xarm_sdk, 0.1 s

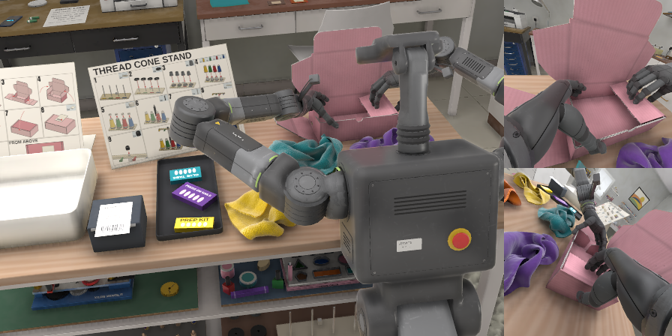R 622 -122 69, 0 32 -95, 2 95 32, 51, tips 15 14 124, 21 79 125, 4 83 125, -13 80 121, -28 81 110. L 612 52 70, 9 -76 -65, -99 -2 -11, 96, tips 16 19 119, 21 -112 121, 4 -113 121, -8 -110 120, -29 -108 100. Base. Camera -811 390 856, 83 -5 -56, -10 -99 -5
right.set_servo_cartesian([621.7, -122.3, 68.9, 161.5, -0.2, 178.6])
right.set_gripper_position(456)
right.move_thumb(14.6, 14.4, 124.5)
right.move_index(21.0, 78.8, 125.4)
right.move_middle(4.5, 83.0, 125.2)
right.move_ring(-12.7, 79.7, 121.2)
right.move_little(-27.6, 81.1, 109.5)
left.set_servo_cartesian([612.1, 52.4, 70.1, -170.0, -49.1, -96.2])
left.set_gripper_position(850)
left.move_thumb(15.8, 19.2, 119.0)
left.move_index(20.8, -112.1, 120.8)
left.move_middle(4.0, -112.6, 121.4)
left.move_ring(-8.3, -110.2, 120.0)
left.move_little(-29.1, -107.6, 100.2)
base.move(0.0, 0.0, 0.0)

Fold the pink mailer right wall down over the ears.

right.set_servo_cartesian([622.5, -117.9, 54.7, 168.0, 0.2, 179.6])
right.set_gripper_position(434)
right.move_thumb(14.6, 15.3, 124.5)
right.move_index(20.9, 78.7, 125.5)
right.move_middle(4.5, 82.0, 125.2)
right.move_ring(-12.7, 79.3, 121.2)
right.move_little(-27.6, 80.6, 109.5)
left.set_servo_cartesian([612.9, 52.4, 63.8, -172.1, -49.7, -94.5])
left.move_thumb(15.1, 17.7, 119.5)
left.move_index(20.7, -111.9, 120.3)
left.move_middle(4.3, -113.4, 120.9)
left.move_ring(-12.5, -107.5, 121.2)
left.move_little(-28.1, -106.2, 101.3)
base.move(0.1, -0.1, 0.0)
